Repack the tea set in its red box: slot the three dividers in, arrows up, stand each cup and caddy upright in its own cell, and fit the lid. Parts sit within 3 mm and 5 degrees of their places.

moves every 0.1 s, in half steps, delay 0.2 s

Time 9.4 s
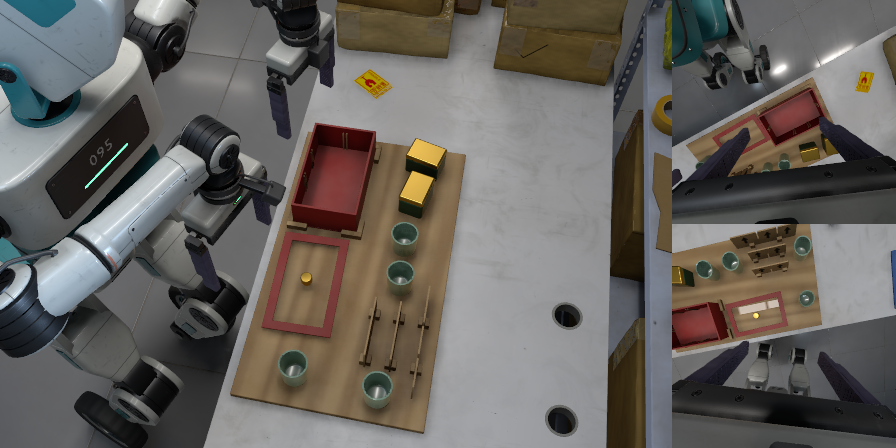C557 R451756400500600500447500415128e401692344 L476755473500600500553500585128e453690544

hold
B499500496
B496500485
B492500470
B488500456
R499500498 L499500498 B484501444
R499500498 L500500497 B482501435
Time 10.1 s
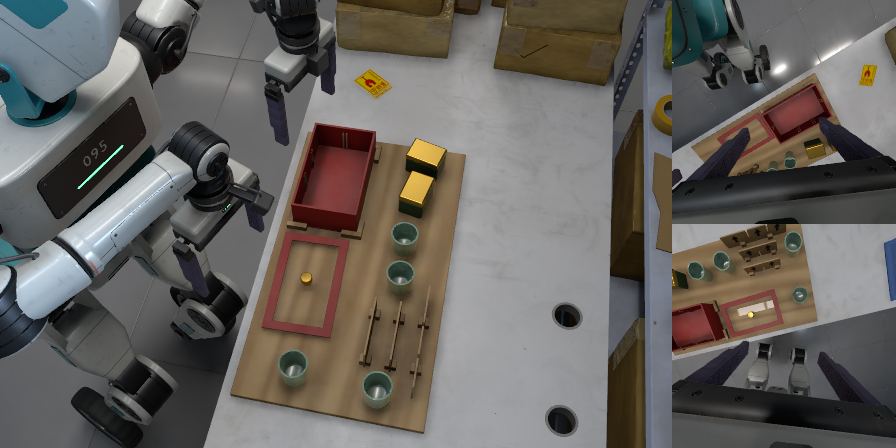C557 R446756396500600500442500419128e395692343 L476755467500600500558500581128e456690541

B481501430
B481501429
B481502430
B482502435
B484501443
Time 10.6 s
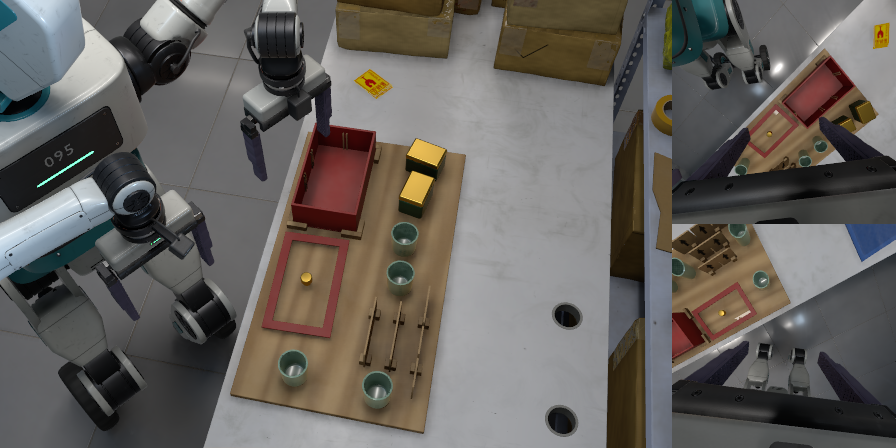C557 R423757385500600500423500436128e361692346 L470755446500600500577500564128e469689523

R500500500 L500500500 B487500454
L500500500 B491500467
L501500502 B495500482
R503500500
L501500502
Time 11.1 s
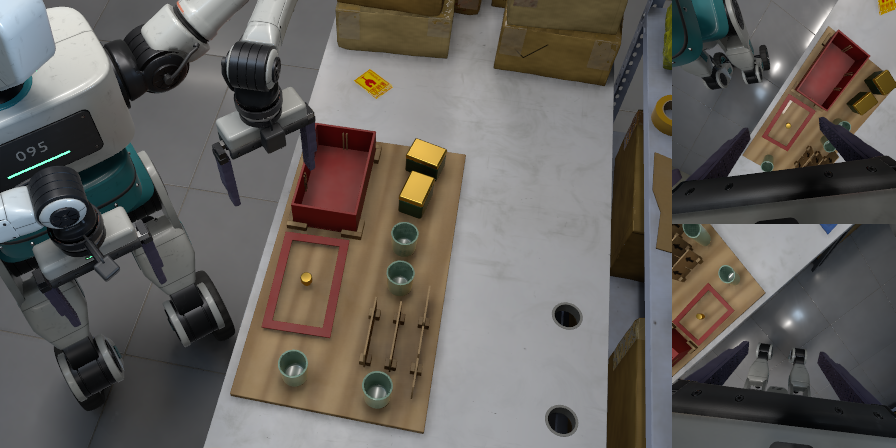C557 R405756381501600500413500451128e335692355 L462755432500600500587500549128e476689507

hold
hold
hold
hold
L506498498498496501500
L514496495497488502500
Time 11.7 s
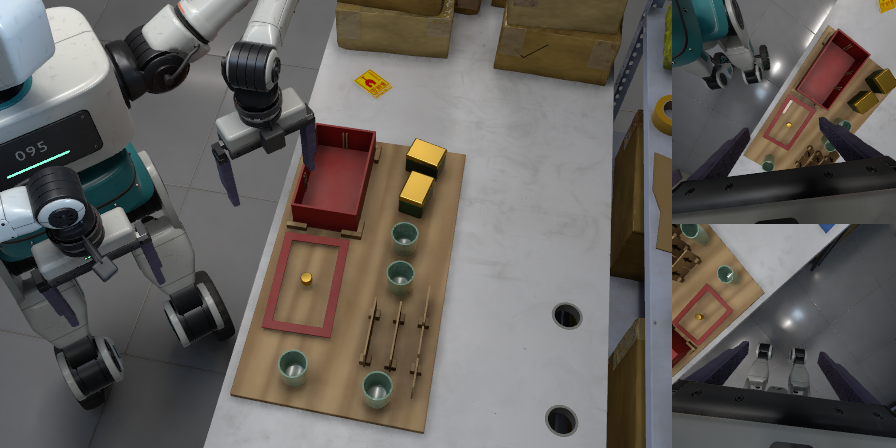C557 R405756381500600500413500451128e335692355 L463755433500600500587500549128e476690507

L523496494493480505500
L531494492489474505500e504524519
L543494492489466508500e503528525
L552496490488458511500e506534523
L560498492486452512500e508546526
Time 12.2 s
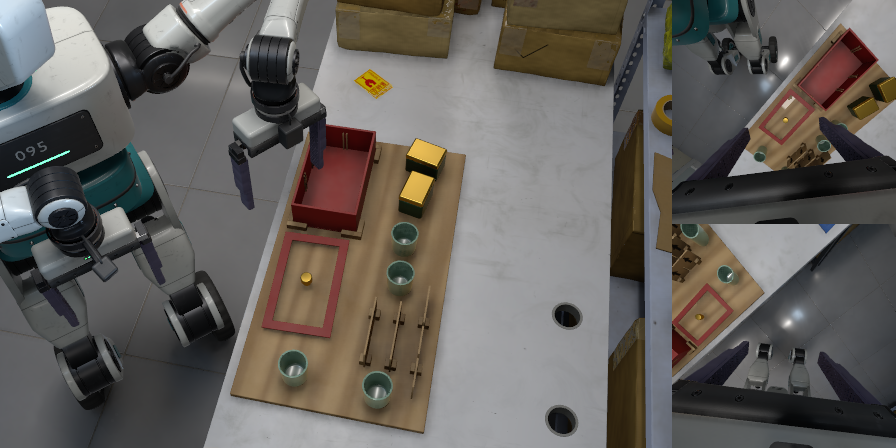C557 R405756381500600500413500451128e335692355 L468754431497600493577507563128e477693509

L566502493484446516500e510556525
L570512492485444520500
L575522491488442525500
L574532490492438527500e516566501
L568544486495438528500e517570493
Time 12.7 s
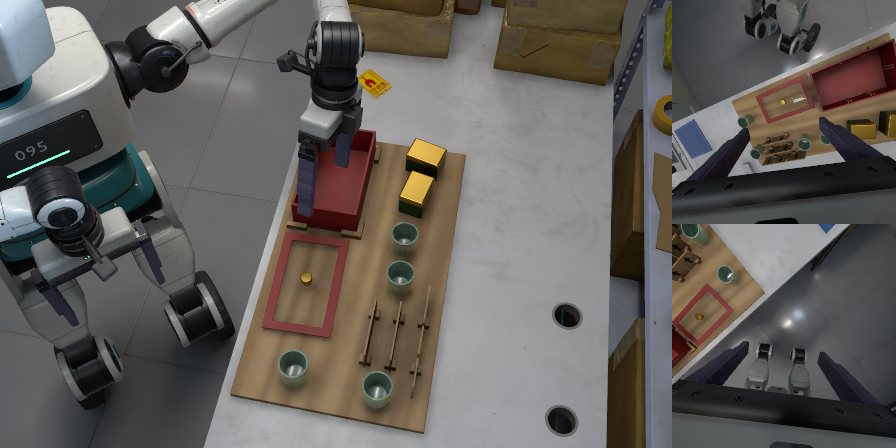C557 R405756381500600500413500451128e335692355 L486755429487596476536527589128e480708516

L562554481498440531500e520572483
L556564472503444535500e522574469
L547572462507446534500e524570454
L535578453513450532500e523556442
L525576445518454529500e522546431
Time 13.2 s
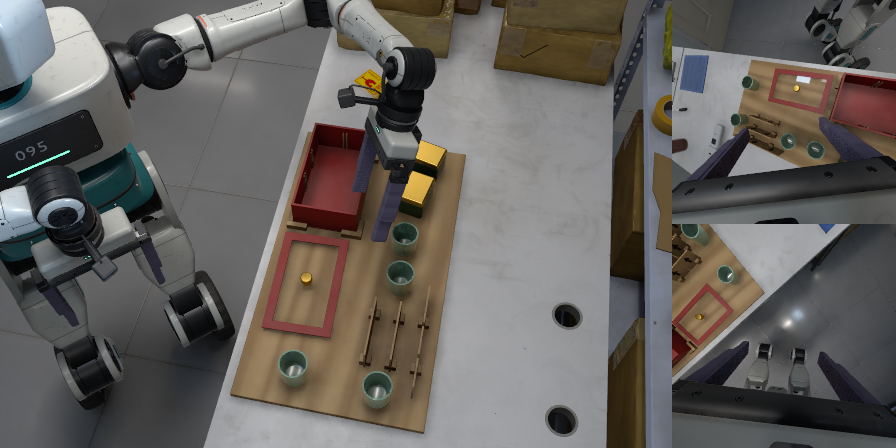C557 R406756381500600500413500451128e335692355 L503769423475590464473529592128e485728512

L518570438522458524500e519540423
L511566436524460520500e517528417
L509558437528464515500e512514416
L508546438530466508500e508502414
L510532441530468501500e505492413
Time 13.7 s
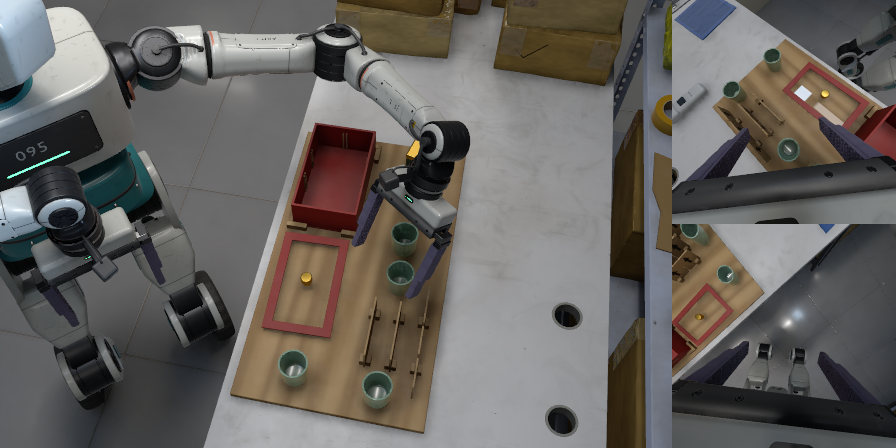C557 R405756381500600500413500451128e335692355 L509789407466589469434501575128e490740492

L516520447528470495500e501480418
L523506452526470489500e497474423
L526494457524472485500e494466429
L529486465522472482500e492460437
L532476472518474480500e492462447
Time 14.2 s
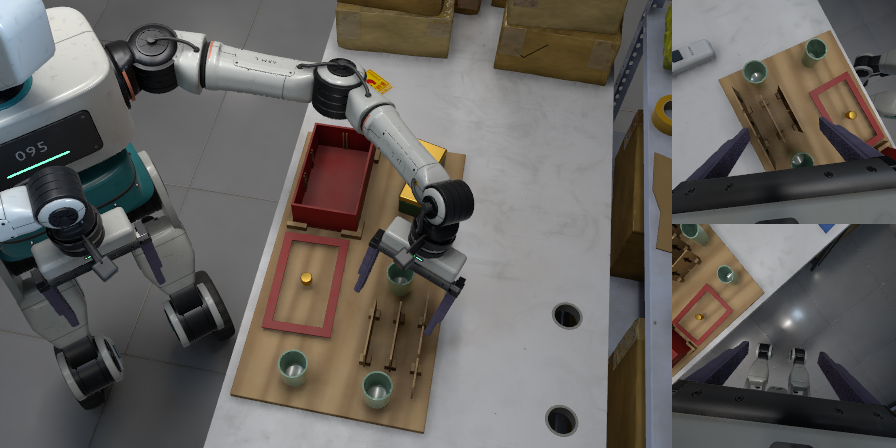C557 R405756381500600500413500451128e335692355 L513795392475596486415485550128e491737468

L531470478515478480500e489466454
Re499498498 L530470484512480482500e488468459
L527470486510482483500e489472466
L523474491507486485500e491478480
L515480494505490489500e494482485
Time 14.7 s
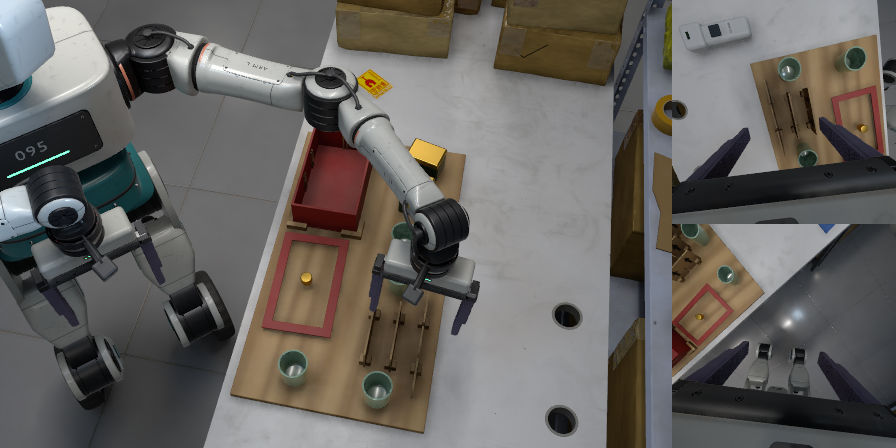C557 R405756381500600500413500451128e335692355 L521788386493600497404494528128e488727453

L509488496
L503496498500498497500
hold
hold
hold
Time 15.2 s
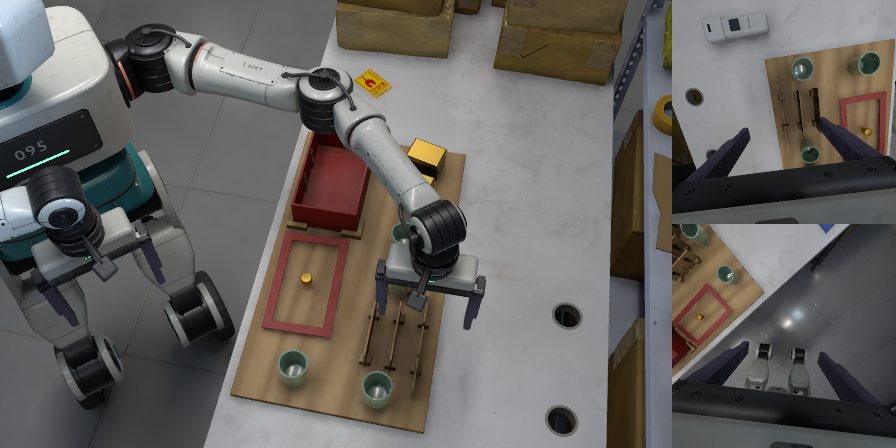C557 R405756381500600500413500451128e335691355 L524784384500600500402500521128e486723449

L500512500500502503460
L500524500500502503460
L500528500500500500460
L500528500
L500528500500500500460
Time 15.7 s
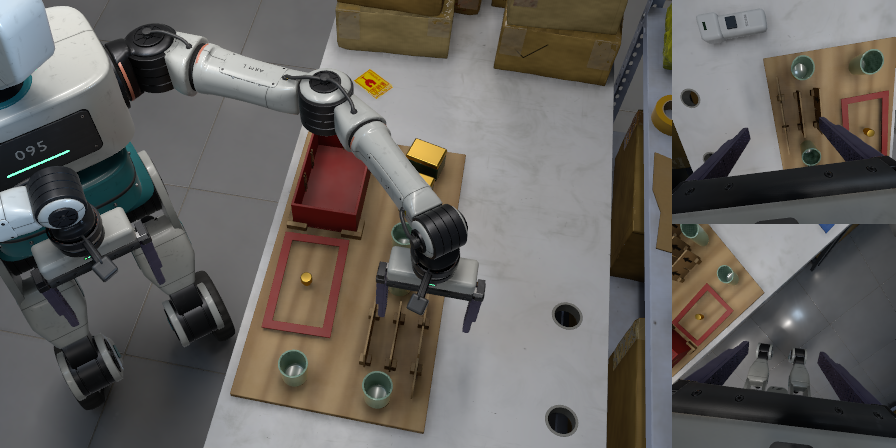C557 R405756381500600500413500451128e335692355 L524788384499600500402499522127e486725449

L500528500500500500460
L499528498500500500460
L500528500500500500460
L502528499500500500479
L500528500
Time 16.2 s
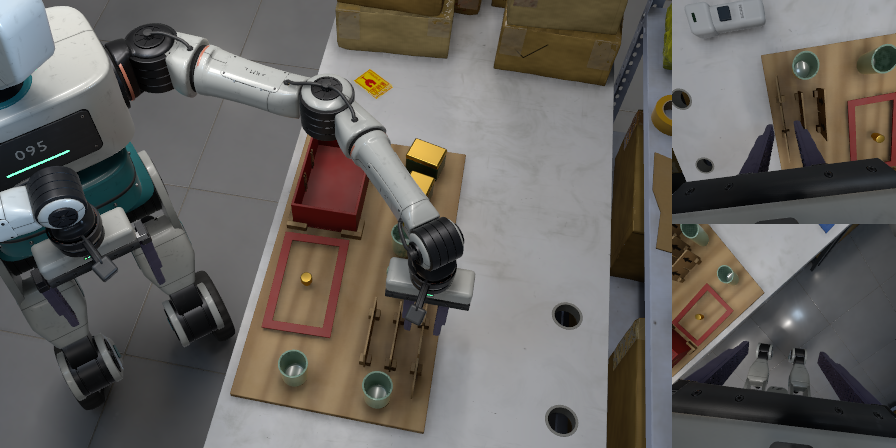C557 R405756381500600500413500451128e335692355 L524795384500600500402499522027e486728449

L500530500
L500534500
L500542500
L500546500
L500530500
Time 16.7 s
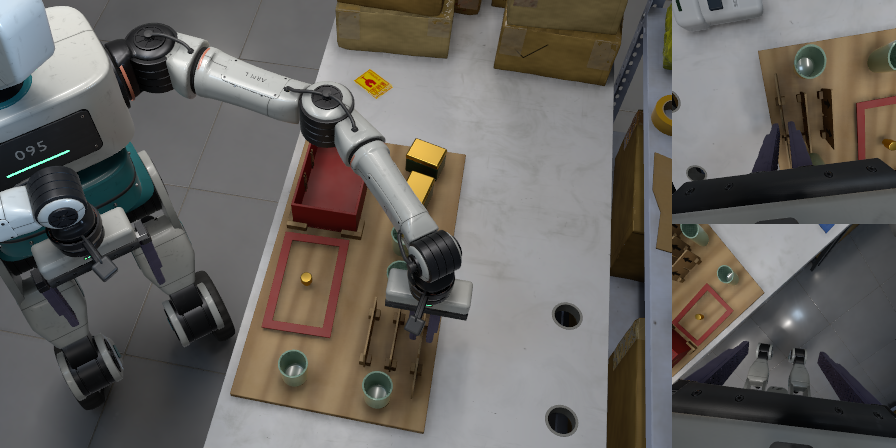C557 R405756381500600500413500451128e335692355 L524804384499600500402499522016e486732449

hold
hold
L500500500
hold
L500500500500500500484
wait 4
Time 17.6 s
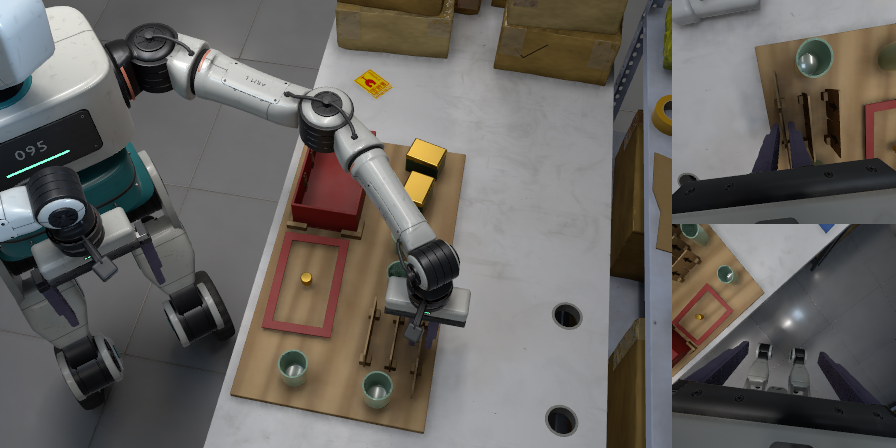C557 R405756381500600500413500451128e335692355 L524809384500600500402500522016e486735448

hold
L500484500
L500454500
L497428510500484500500
L490418527500454500500
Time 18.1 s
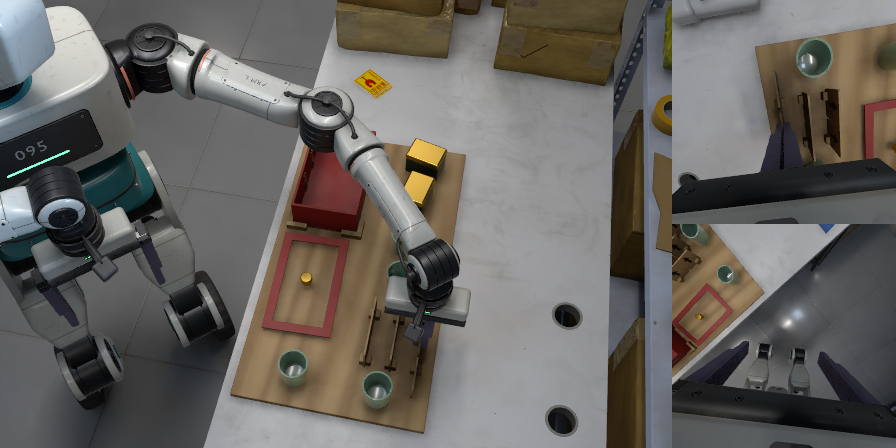C557 R406756381500600500413500451128e335692355 L524808384500600500402500522002e486734448

L482424547501434502500
L475434565501428502500
L471446577501426502500
L467456585501426502500
L466466588501426502500
